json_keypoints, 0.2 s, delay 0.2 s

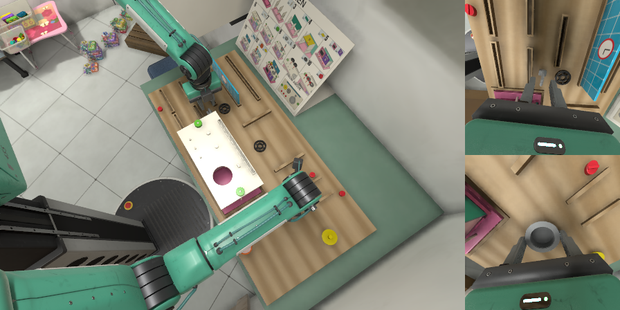R 492 -321 848, 0 0 -100, 83 -56 0, 69. L 486 108 886, 0 0 -100, 98 -18 0, 29. Base. Camera 320 -348 1620, 16 32 -93, 81 -58 -6
{"right": {"points": [492.0, -321.2, 967.5, 455.1, -296.1, 847.5, 529.1, -346.1, 847.5]}, "left": {"points": [485.9, 108.3, 1005.7, 510.2, 104.0, 885.7, 461.6, 112.7, 885.7]}, "base": [0.0, 0.0, 0.000]}

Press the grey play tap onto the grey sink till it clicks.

{"right": {"points": [491.2, -319.0, 1017.9, 458.2, -296.5, 897.9, 524.2, -341.1, 897.8]}, "left": {"points": [486.1, 108.5, 1005.5, 510.4, 104.3, 885.5, 461.8, 113.0, 885.6]}, "base": [0.1, 0.1, 0.000]}
